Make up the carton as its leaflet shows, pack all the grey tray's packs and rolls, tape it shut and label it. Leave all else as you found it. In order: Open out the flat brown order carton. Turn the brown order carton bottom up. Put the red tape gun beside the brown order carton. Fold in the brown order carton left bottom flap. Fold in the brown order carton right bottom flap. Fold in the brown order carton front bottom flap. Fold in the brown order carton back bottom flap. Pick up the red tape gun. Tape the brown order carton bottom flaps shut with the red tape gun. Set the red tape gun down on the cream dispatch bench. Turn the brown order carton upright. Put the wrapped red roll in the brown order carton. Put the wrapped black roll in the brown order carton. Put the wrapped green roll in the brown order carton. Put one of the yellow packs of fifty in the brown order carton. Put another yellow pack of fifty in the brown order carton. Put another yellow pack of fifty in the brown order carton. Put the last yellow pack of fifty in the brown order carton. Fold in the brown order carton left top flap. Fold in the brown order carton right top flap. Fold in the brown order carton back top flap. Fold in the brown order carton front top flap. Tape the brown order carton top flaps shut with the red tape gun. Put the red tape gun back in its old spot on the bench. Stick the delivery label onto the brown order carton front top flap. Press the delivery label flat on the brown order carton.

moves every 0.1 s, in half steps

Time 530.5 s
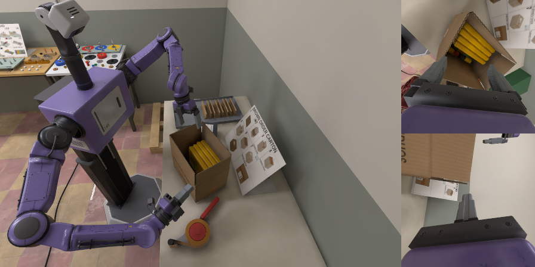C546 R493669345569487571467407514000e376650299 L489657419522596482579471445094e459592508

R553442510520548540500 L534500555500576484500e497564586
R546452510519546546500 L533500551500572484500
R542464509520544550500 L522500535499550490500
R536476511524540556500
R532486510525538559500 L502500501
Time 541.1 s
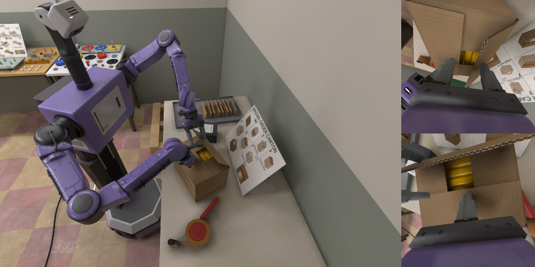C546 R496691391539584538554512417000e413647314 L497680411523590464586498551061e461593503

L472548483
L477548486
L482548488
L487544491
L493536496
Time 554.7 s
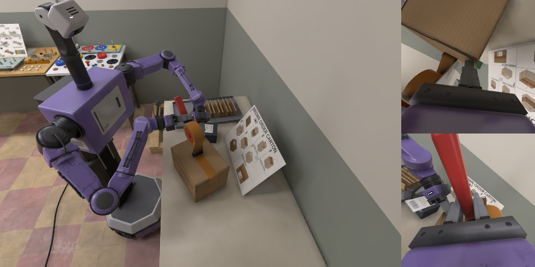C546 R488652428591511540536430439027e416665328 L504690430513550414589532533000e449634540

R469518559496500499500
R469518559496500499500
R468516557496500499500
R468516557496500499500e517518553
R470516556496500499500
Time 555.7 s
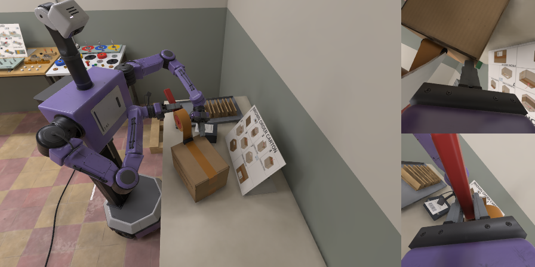C546 R472657455592509538529419450027e426669352 L504690430513550414589532533000e449634540

R472512549498498501500e503512553
R481514536
R490518517
R503510497
R510504485497500497500
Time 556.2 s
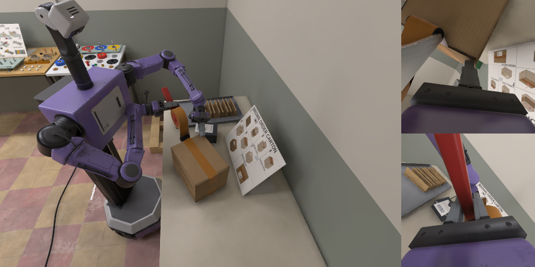C546 R468661462592510539530419450026e426671358 L504690430513550414589532532000e449634540

R512506482
R509516489
R508528492495502497500
R507536494
R507540494
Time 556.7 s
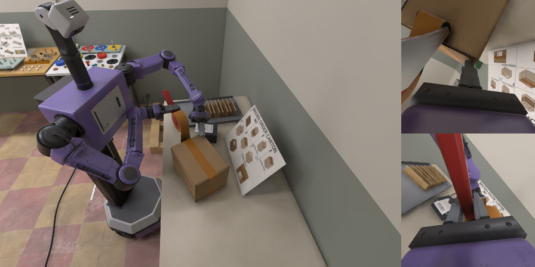C546 R469665460591510539531420449026e425672355 L504690430513550414589532533000e449634540

R506540492
R512520482502502501500
R520496469513502509500
R528476459522500512500
R531468454525500516500e486500456
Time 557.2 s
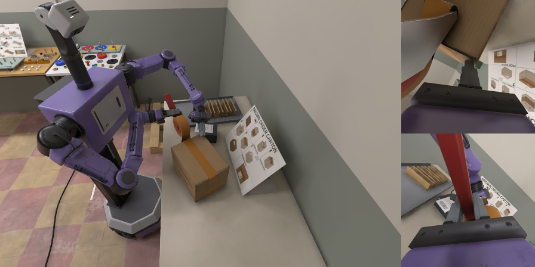C546 R471668456591512540536427441027e423673351 L504690430513550414589532532000e449634540

R526468459525502514500e488500464
R519466472522502512500
R499464504515502508500
R477458542
R470438554
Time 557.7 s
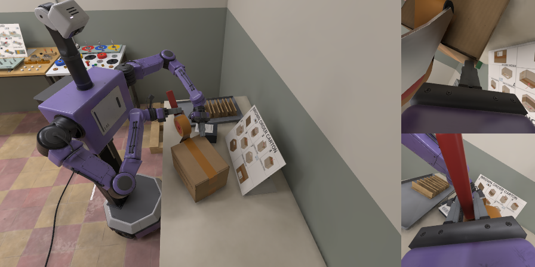C546 R473660453590514542542442430026e422673349 L504690430513550414589532533000e449634540

R478414539e535474557
R490396517
R495390505
R498416501
R499454502
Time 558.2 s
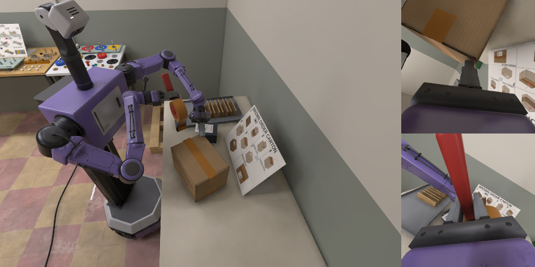C546 R469639459590514542542442430026e431664359 L504690430513550414589532533000e449634540

hold
hold
hold
hold
hold
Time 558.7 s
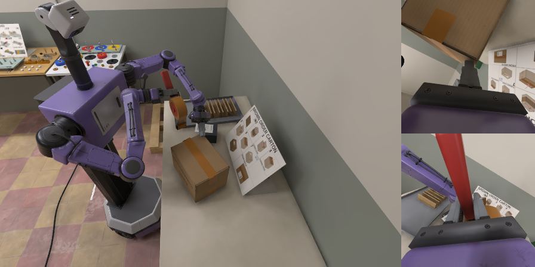C546 R469637459589514542542442430026e431664360 L504690430513550414589532533000e449634540

L493482506
L488452516
L485426521
L483422519
L487446512
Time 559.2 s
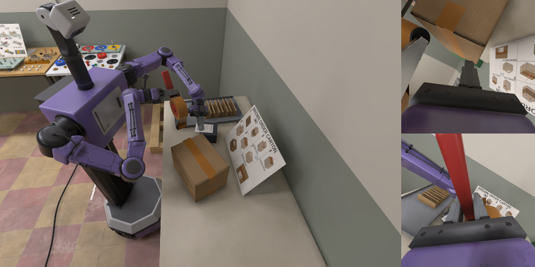C546 R470638459589514542542442430026e431664360 L502679433513551415589533533000e444630544

hold
hold
hold
L500500500
B500500501
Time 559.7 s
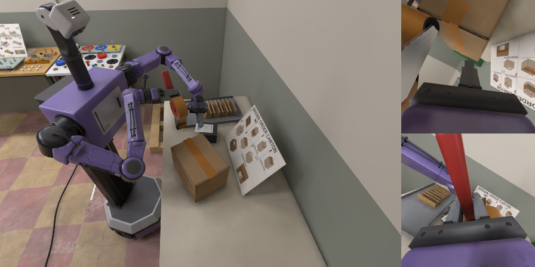C546 R470638459589514542542442430026e431664360 L501676434512551415589533533000e443629545

R498498499 B501500506
B503500517
B506500531
B509500543
R501500504 L501500504 B511500554
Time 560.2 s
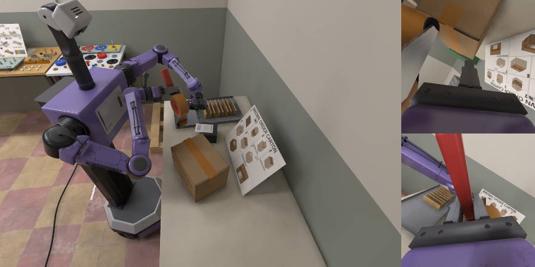C546 R469638466586514549548442433026e439664364 L502676444519551416586533540000e436629550

R499500504 B512501563
B513501570
L496498502 B514501575
B515501578
B515501580
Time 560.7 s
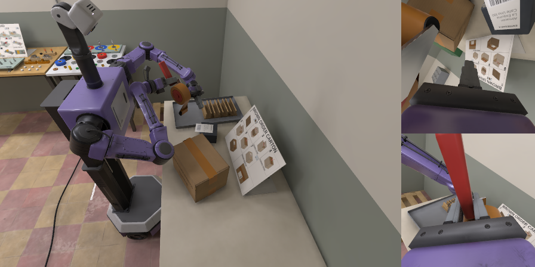C546 R464638491571514569563442448026e460664384 L502676477540551424573533560000e410629563

L500500500 B515501579
B515501577
B514501571
B512501564
B511501555
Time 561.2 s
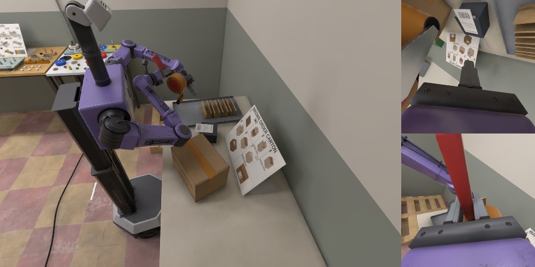C546 R452638514550514586575442467026e477664410 L492676511559551437554533577000e381629569

B509501544
L501500496 B506501532
R502496496 B504500519
hold
R503496495 L503498495
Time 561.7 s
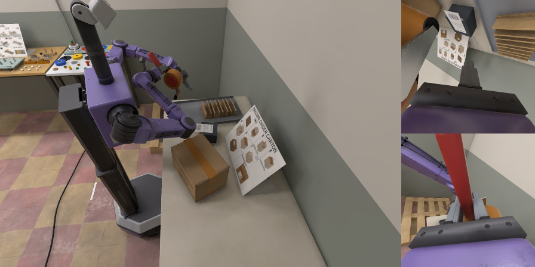C546 R446638522540514590578442475026e482664421 L486676523565551444546533583000e370629569

hold
hold
hold
R504496497497498496500
R529490476487490485500
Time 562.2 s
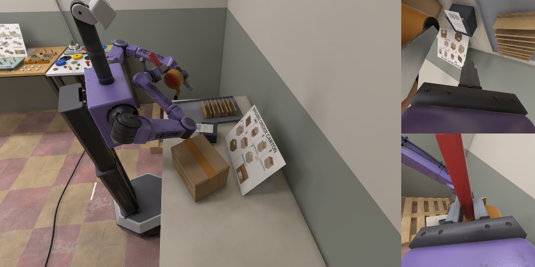C546 R447638521540515590578442475026e482663420 L487676522565551444546533583000e370629569

R559480453474482475500
R591470437466478469500e565464402
R609464432464478468500
R617460433465478471500
R617458438467478476500
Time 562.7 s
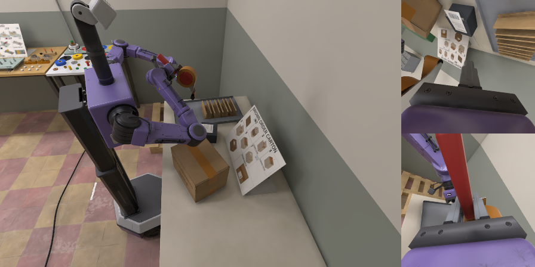C546 R467632508530529591565424503026e495656400 L487676522565551444546533583000e371629569

R616458439466478482500e528454407
R617460438465480486500e520452423
R619462434465482490500e517440426
R617464429465484495500e514412423
R617466424465490499500e509406425
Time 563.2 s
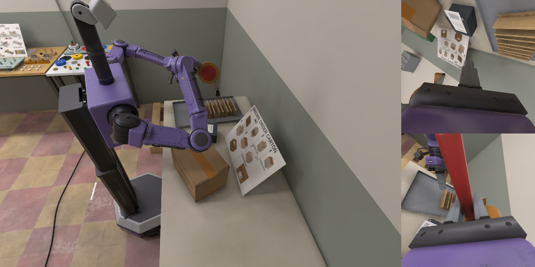C546 R494623494519551584556424534026e500643380 L487676522565551444546533583000e370629569

R614474416463494505500e502416439
R611484408463500509500
R607494402461504513500
R603506393460512515500
R597516386457518517500
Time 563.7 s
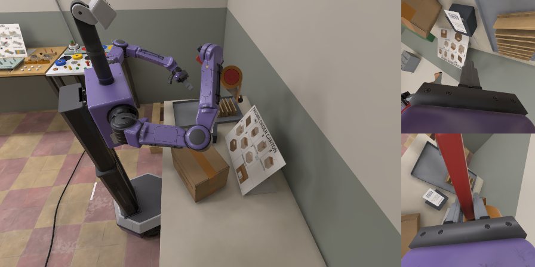C546 R520620472512575565562443554026e499626369 L487676522565551444546533583000e370629569

R587530379457524517500
R577540377455528517500
R569556375455532517500e488476473
R560566376455536517500
R551578376454538514500
